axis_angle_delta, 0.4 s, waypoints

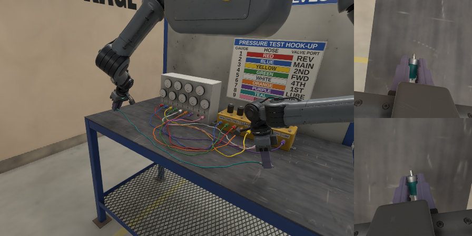R 142 -174 77, 11 -32 -94, -95 -32 0, 16. L 54 695 87, -1 53 -85, 100 1 0, 16. Base. Camera -564 -329 492, 70 61 -37, 67 -74 5

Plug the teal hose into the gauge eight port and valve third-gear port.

right position: 7.5 2.3 2.6; rotation: 0.00 0.00 1.00 23.7; gripper: 0.0
left position: 12.1 -6.2 2.6; rotation: 0.00 -0.01 -1.00 28.2; gripper: 0.0
base: 0.0 0.0 0.0
